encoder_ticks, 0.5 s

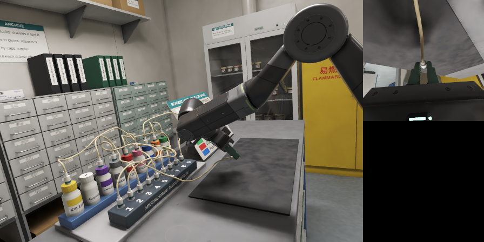R joints 0 46 67 -31 92 -42, 579 -172 77, -36 -52 -77, 76 -64 7, 14. Torso joints 339. Base. Camera 331 519 356, 53 -82 -19, -85 -52 -13
2047,2569,2811,1690,3095,1567,14,339,0,0,2048

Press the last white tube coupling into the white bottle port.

1998,2545,2662,1829,3121,1687,0,339,0,0,2048
